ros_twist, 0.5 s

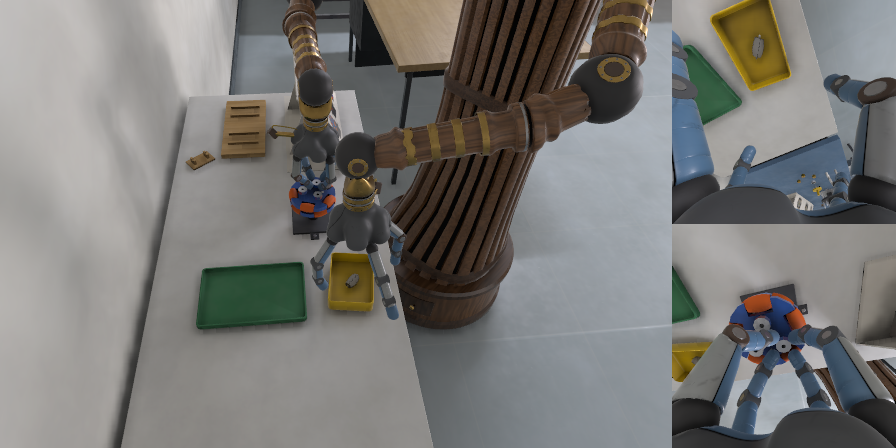R 615 -132 129, 0 0 -100, -99 14 0, 26, tips 0 -23 179, 23 0 179, 0 23 179, -23 0 179. L 791 177 183, 7 15 -99, -92 39 -1, 148, tips 0 84 179, 146 0 158, 0 -84 179, -146 0 157. Base. Camera 1259 535 991, -49 -45 -75, -69 72 2

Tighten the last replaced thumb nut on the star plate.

right_twist: {linear: {x: 0.000, y: 0.000, z: -0.008}, angular: {x: 0.00, y: 0.00, z: 0.75}}
right_gripper: {position: 0.004}
right_thumb: {thumb_x: 0.000, thumb_y: 0.020, thumb_z: -0.008}
right_index: {index_x: -0.028, index_y: 0.001, index_z: -0.011}
right_middle: {middle_x: 0.000, middle_y: -0.027, middle_z: -0.012}
right_ring: {ring_x: 0.026, ring_y: 0.000, ring_z: -0.012}
left_twist: {linear: {x: 0.000, y: 0.000, z: 0.000}, angular: {x: 0.00, y: 0.00, z: 0.00}}
left_gripper: {position: 0.148}
left_thumb: {thumb_x: 0.000, thumb_y: 0.000, thumb_z: 0.000}
left_index: {index_x: 0.000, index_y: 0.000, index_z: 0.000}
left_middle: {middle_x: 0.000, middle_y: 0.000, middle_z: 0.000}
left_ring: {ring_x: 0.000, ring_y: 0.000, ring_z: 0.000}
cmd_vel: {linear: {x: 0.000, y: 0.000}, angular: {z: 0.000}}
